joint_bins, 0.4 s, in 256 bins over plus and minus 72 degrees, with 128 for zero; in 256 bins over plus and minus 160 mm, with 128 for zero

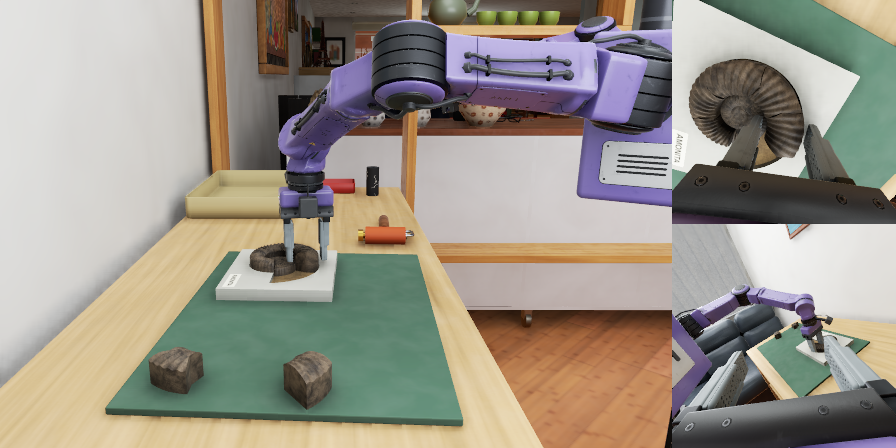R joints 139 59 26 104 47 -74 98, 487 -159 324, 1 100 -7, 98 -2 -18, 94. L joints 100 41 60 83 78 80 -36, 568 251 52, 0 0 -100, -77 -64 0, 52. Torso joints 699. Camera 25 1075 371, 49 -84 -26, -86 -50 0

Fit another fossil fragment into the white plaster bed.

128 128 128 128 128 128 128 255 135 134 128 134 128 133 126 139 128
